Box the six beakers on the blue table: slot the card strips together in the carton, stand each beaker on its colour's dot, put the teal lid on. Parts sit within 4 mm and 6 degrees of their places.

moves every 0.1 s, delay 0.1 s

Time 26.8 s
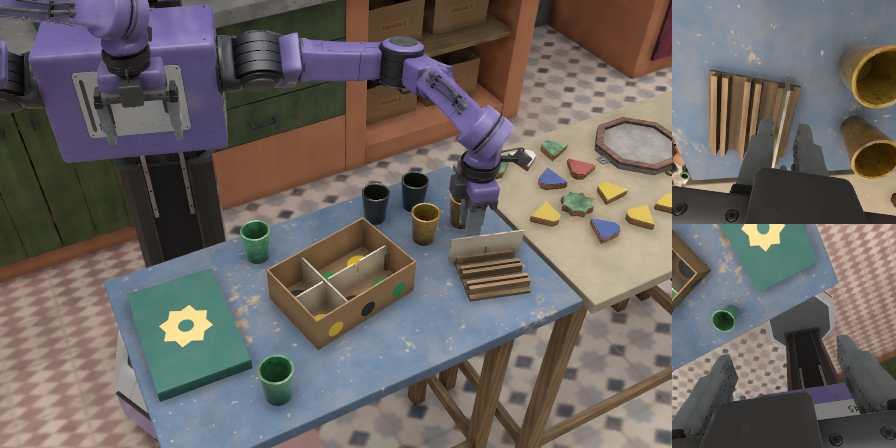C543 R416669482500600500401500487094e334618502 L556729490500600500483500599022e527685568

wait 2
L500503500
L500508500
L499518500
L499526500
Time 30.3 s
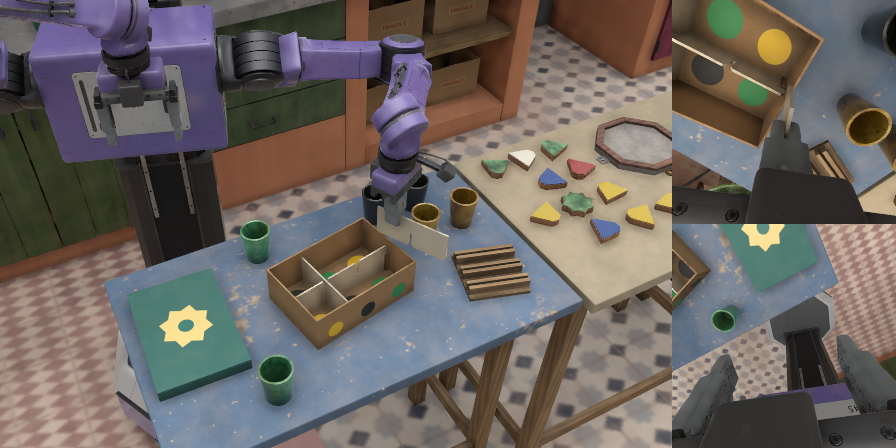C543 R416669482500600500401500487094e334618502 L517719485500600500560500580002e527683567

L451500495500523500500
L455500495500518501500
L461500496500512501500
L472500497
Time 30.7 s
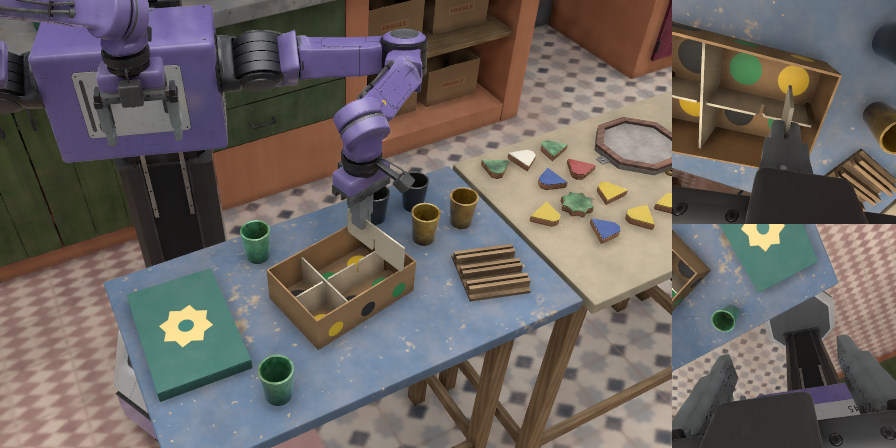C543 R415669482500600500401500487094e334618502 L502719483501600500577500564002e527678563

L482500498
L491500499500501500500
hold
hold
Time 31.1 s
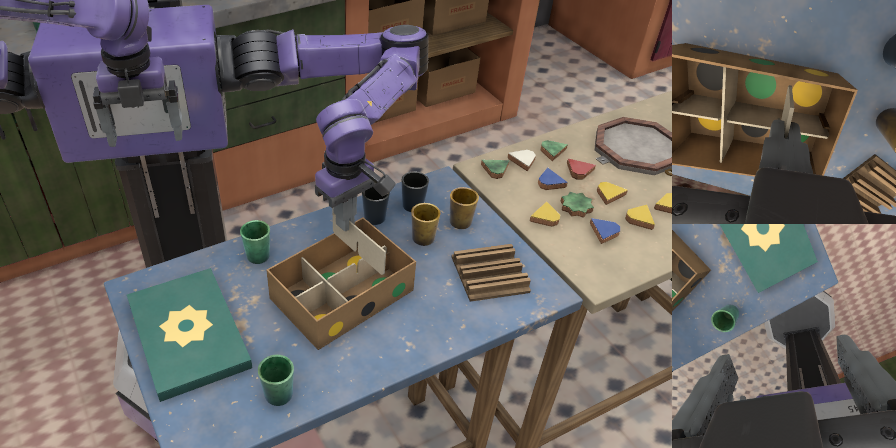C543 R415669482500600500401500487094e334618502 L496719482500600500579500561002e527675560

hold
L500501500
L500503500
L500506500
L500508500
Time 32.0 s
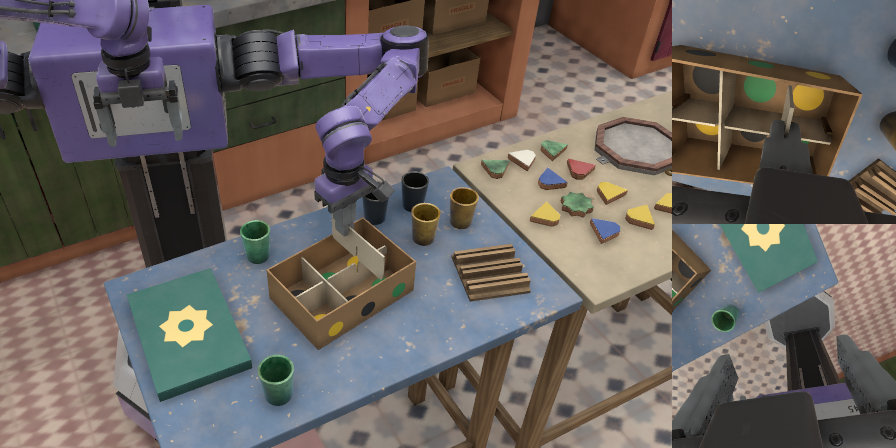C543 R415669482500600500401500487094e334618502 L496723482501600500579500561002e527675560

L500528501
L500532500
L500532500
L500534501
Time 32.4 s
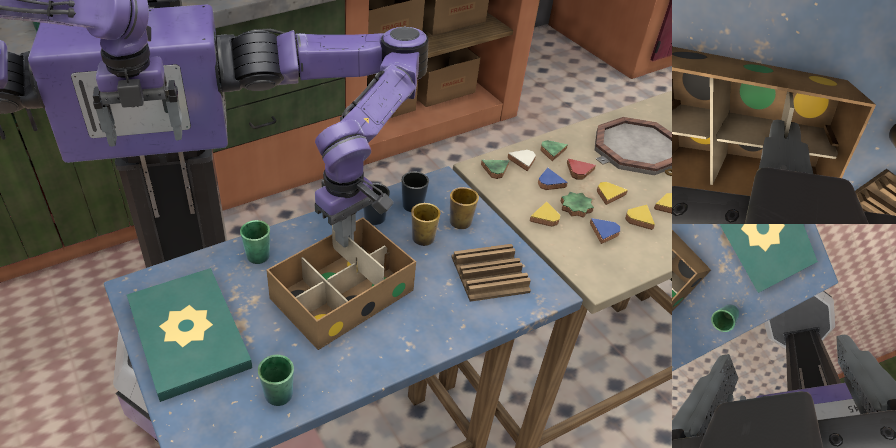C543 R415669482500600500401500487094e334618502 L496731482501600499579500561002e527677560

L500531501
L500525501
L500518501
hold
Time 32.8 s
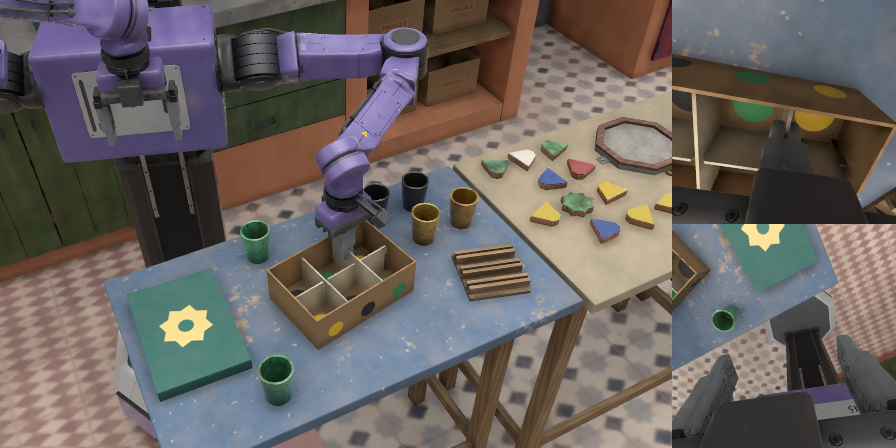C543 R415669482500600500401500487094e334618502 L496739482501600499579500561002e527677560

L500507500
hold
L500503500501500501500
hold
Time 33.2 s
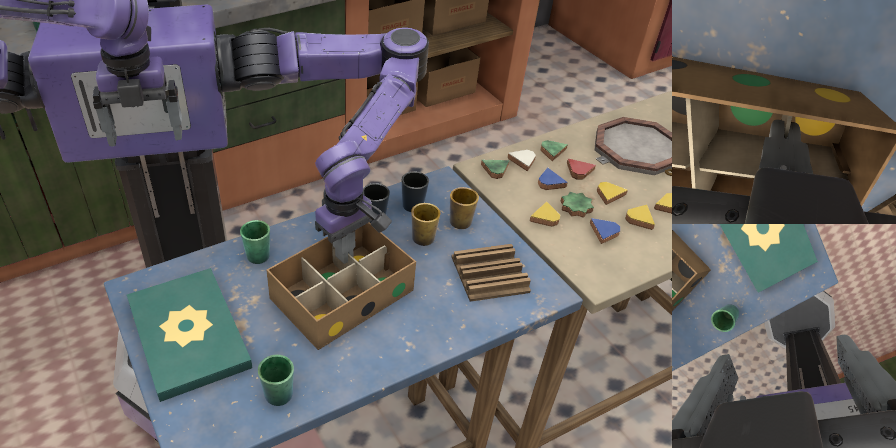C543 R415669482500600500401500487094e334618502 L496740482501600499579500561002e527677560

hold
L500500500500500500500
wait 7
L500500500500500500510
L500501500500500500507
L500502500501500501500
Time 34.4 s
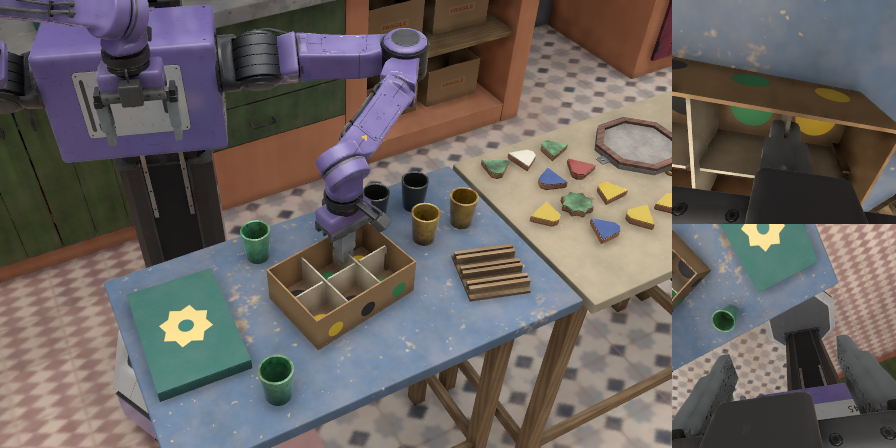C543 R415669482500600500401500487094e334618502 L496740482501600499580500561012e527678560

L500495501
L500482500
L500469500
L501461500
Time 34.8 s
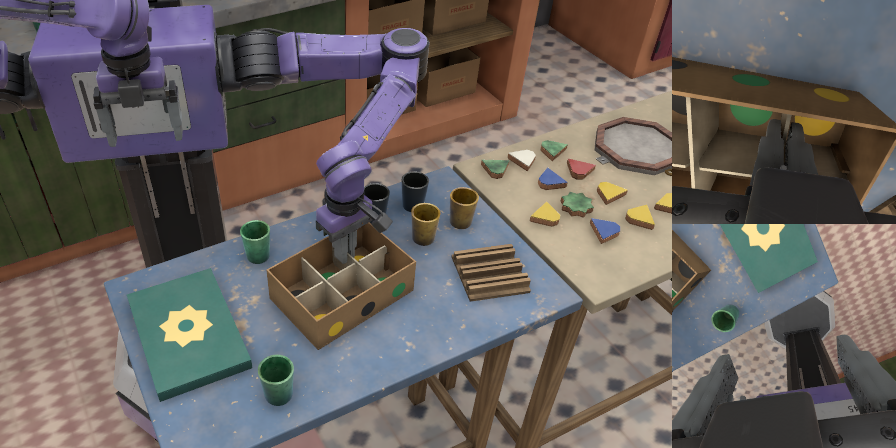C543 R416669482500600500401500487094e334618502 L496739483500600500580500561008e527677560

L509463506
L521471513500500500503
L536482522500500500503
L549491530500500500497
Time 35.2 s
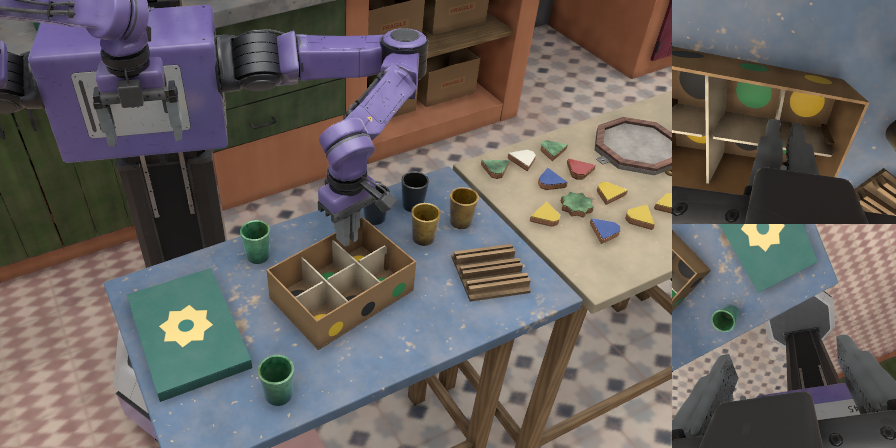C543 R415669482500600500401500487094e334618502 L498728484500600500579500561011e527679563

L557499535
L562504538
L562507539
L561508539
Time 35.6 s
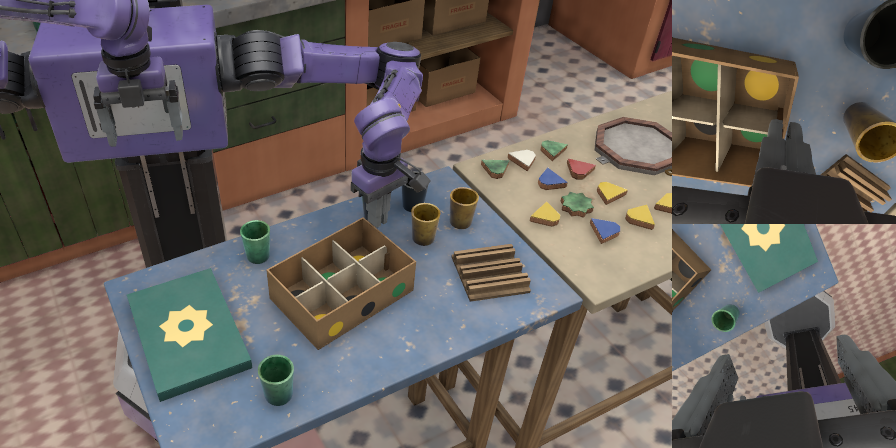C543 R416669482500600500401500487094e334618502 L514726493500600499580501561005e524692574

L555507535
L545506529
L532504521
L520503513e497500508
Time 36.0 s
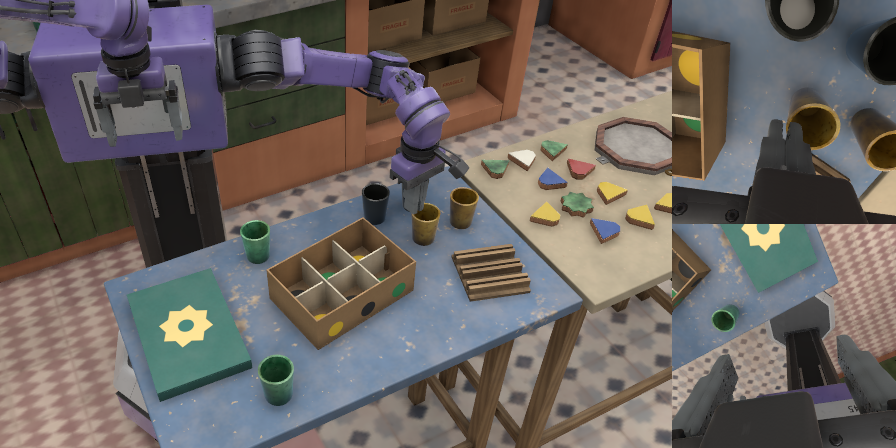C543 R416669482500600500401500487094e334618502 L532728504499600499579501561005e520701583

hold
hold
hold
hold
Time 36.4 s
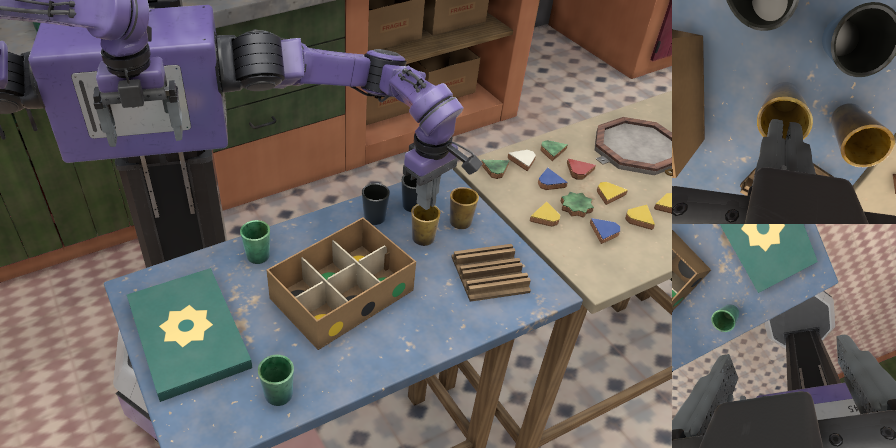C543 R415669482500600500401500487094e334618502 L537729507500600500579500561005e519701585

hold
L500503500
L500507500
L500515500
L500521500
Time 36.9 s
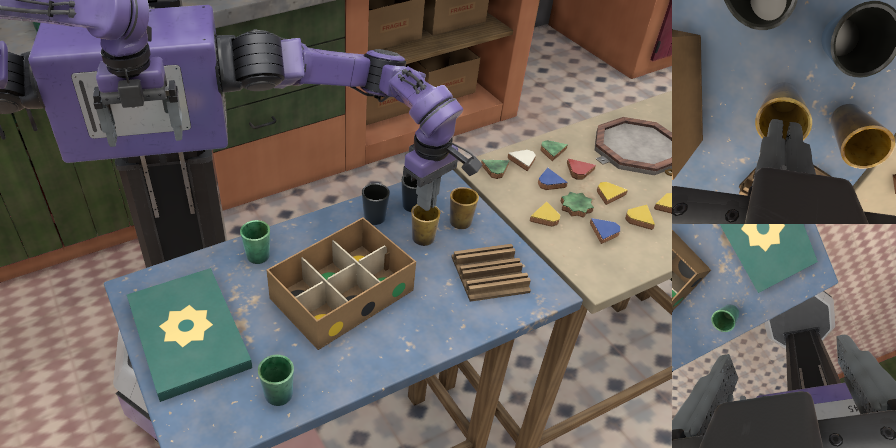C543 R415669482500600500401500487094e334618502 L537730507500600500579500561005e519701585

L500522500
L500518500
L500512500
L499507501500500500517
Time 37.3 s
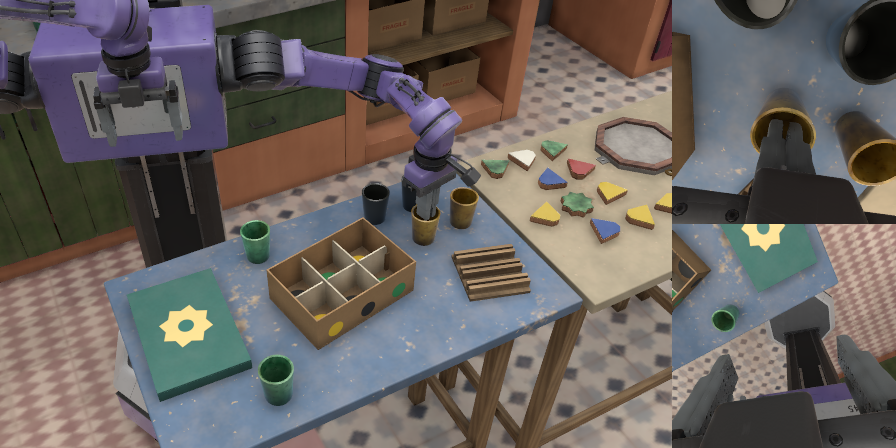C543 R416669482500600500401500487094e334618502 L537736507500600500579500561005e517705585

L500504500
hold
L500502500
L500501500
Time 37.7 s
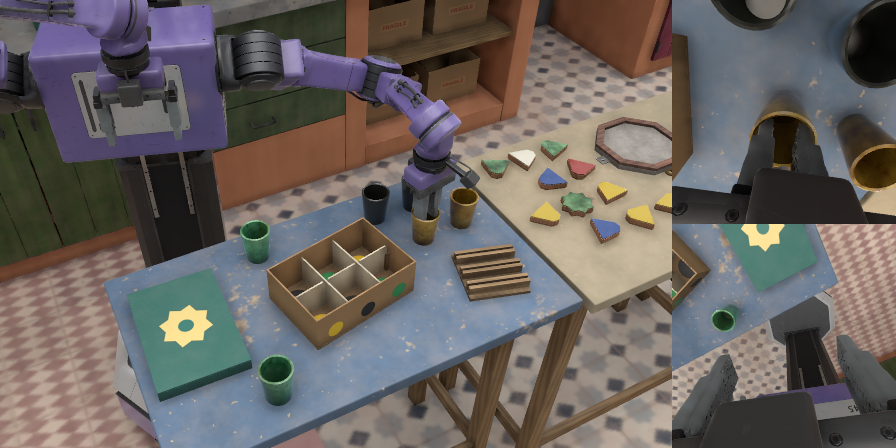C543 R415669482500600500401500487094e334618502 L537737507500600500579500561021e517706585

L500493500
L499482499500498500500
L496465497500493500500
L489451494500487500500
L477446488500482500500
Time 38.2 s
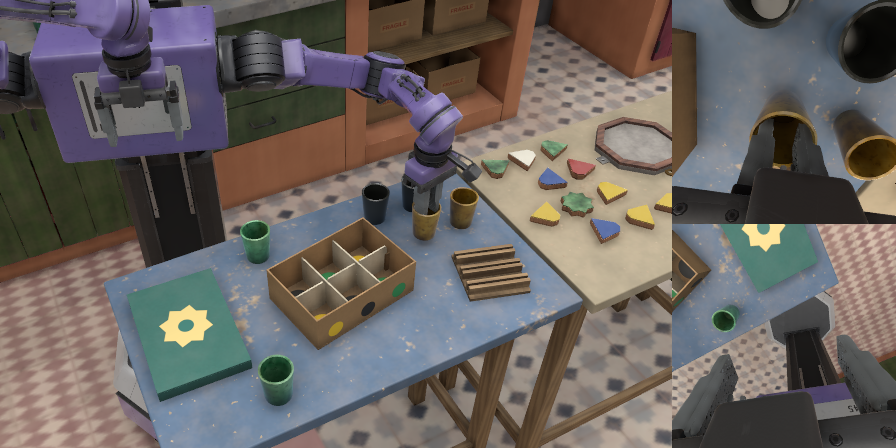C543 R416669482500600500401500487094e334618502 L537733507500600500578500562021e518703585

L465450480500479500500
L453464473500478500500
L444478468500477500500
L440489467500478500500
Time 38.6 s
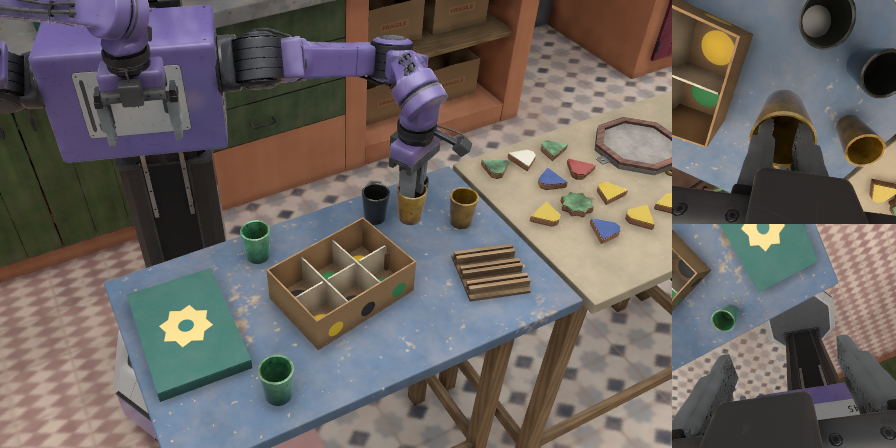C543 R416669482500600500401500487094e334618502 L526717501500600500561500579021e523691581

L441495468500479500500
L450498473500484500500
L461499478500490500500
L475500486
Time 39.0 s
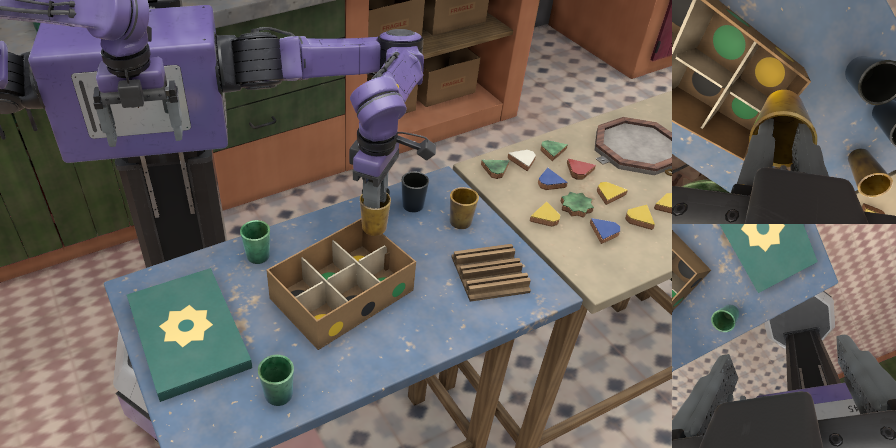C543 R415669482500600500401500487094e334618502 L509715491501600500543500590021e526683572

L485500492
hold
hold
hold
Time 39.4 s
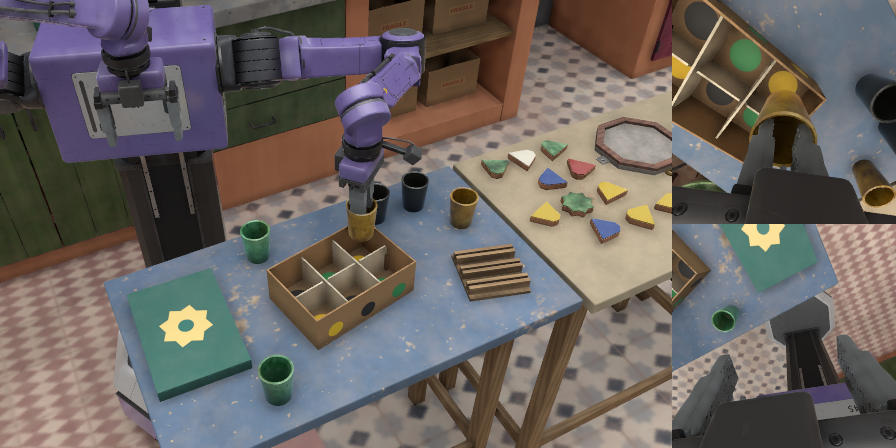C543 R416669482500600500401500487094e334618502 L504715489500600500541500591021e527680567

hold
L499503500
L499508500
L499521500
L499533500
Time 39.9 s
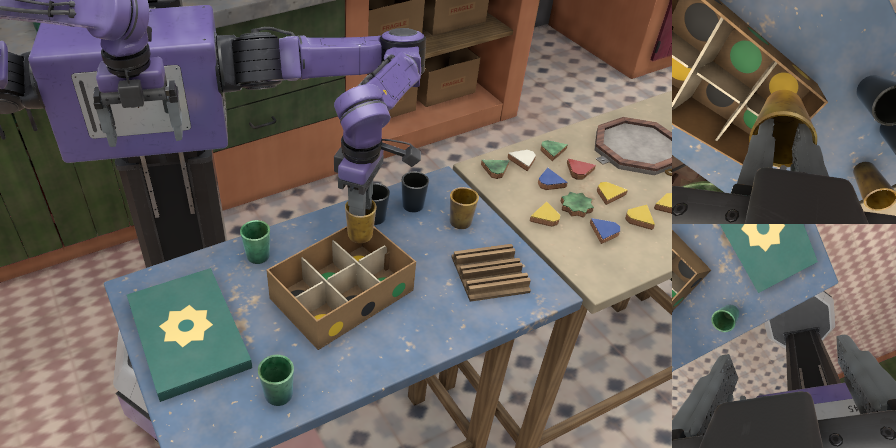C543 R416669482500600500401500487094e334618502 L503717488500600500541500591021e527680567

L499543501
L499546501
L500539501
L500530500
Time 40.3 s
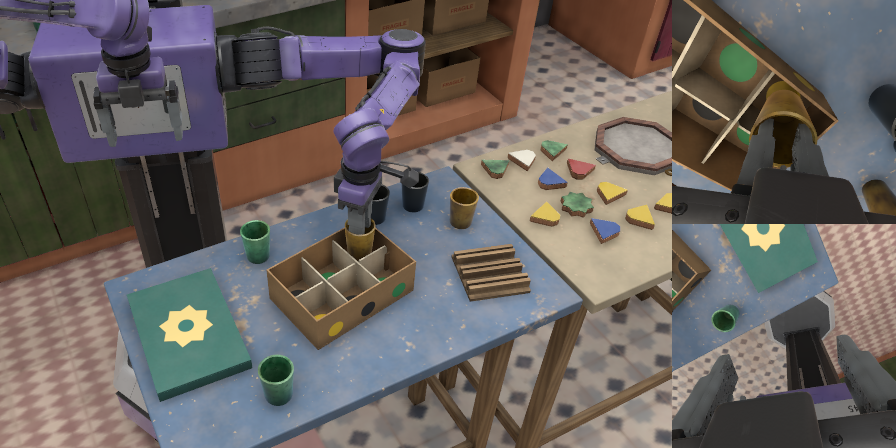C543 R416669482500600500401500487094e334618502 L503728488500600500541500591021e527682569

L500521500
L499515500
hold
L499506501500500500494
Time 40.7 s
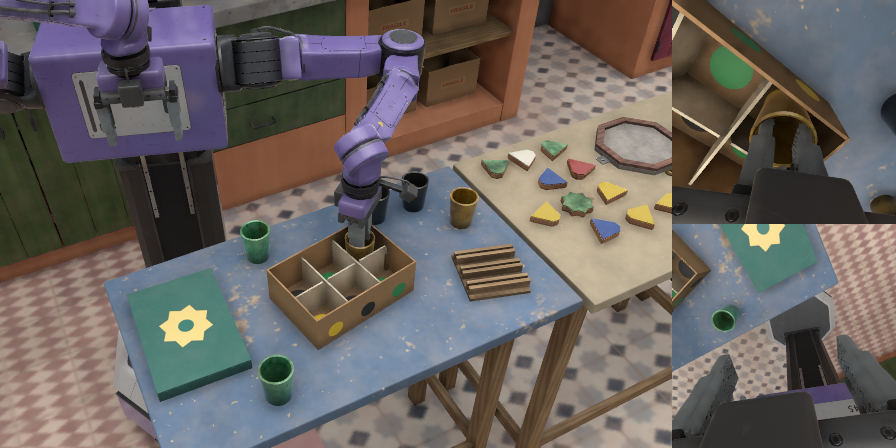C543 R415669482500600500401500487094e334618502 L503736488500600500541500591020e527682569

hold
hold
hold
L500497500
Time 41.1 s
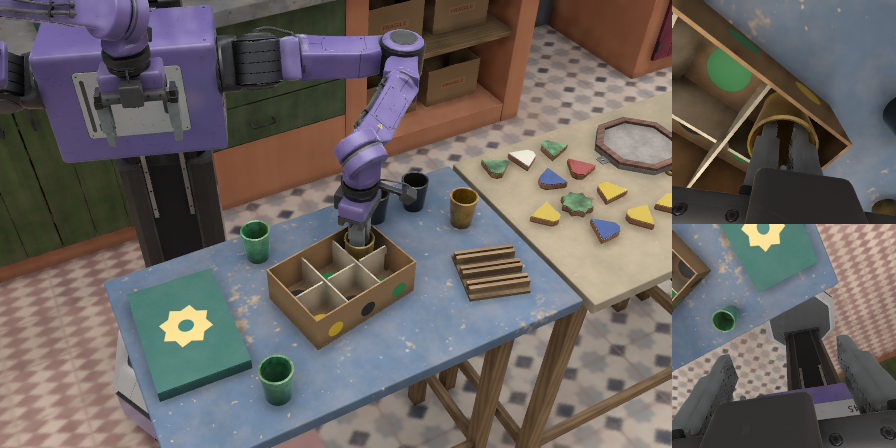C543 R416669481500600500401500487094e334618502 L503738488500600500541500591014e527683569

L500487500
L500476499500499500500
L498469496500498500500
L495468490500496500493
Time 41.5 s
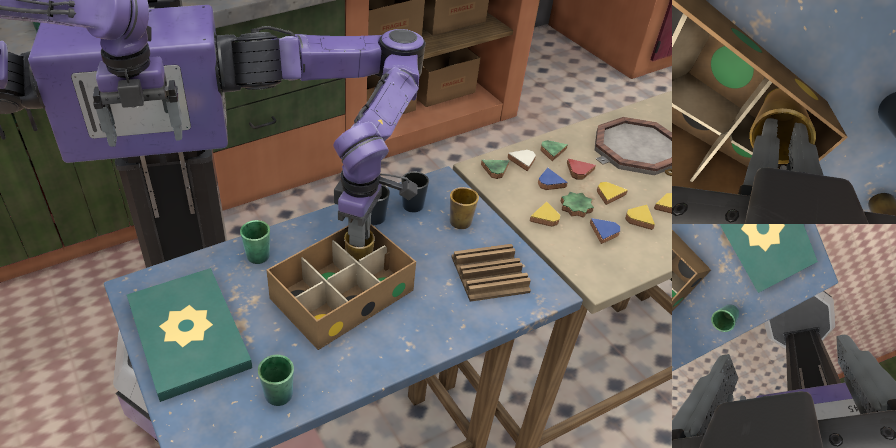C543 R415669482500600500401500487094e334618502 L503734488500600500541500591014e527682569

L489474478500490500500
L482481465500484500500
L477490454500478500500
L475496448500476500500
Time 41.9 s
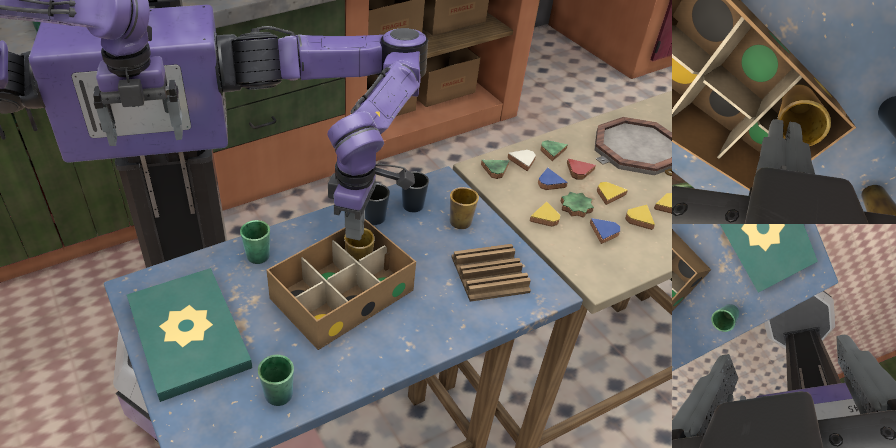C543 R416669482500600500401500487094e334618502 L500726482500600500530500595004e527678563

L474500446500475500500
L474502446500474500500
L473503446499474500500
L473503446499474500500
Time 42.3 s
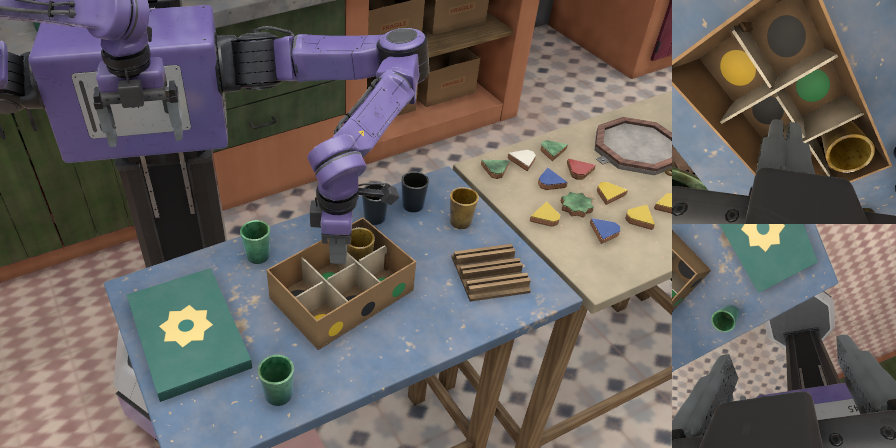C543 R416669482500600500401500487094e334618502 L492725465500600501504499600004e525669544

L473503446499474500500
L474503446499474500500
L474504446499474500500
L474504446499474500500
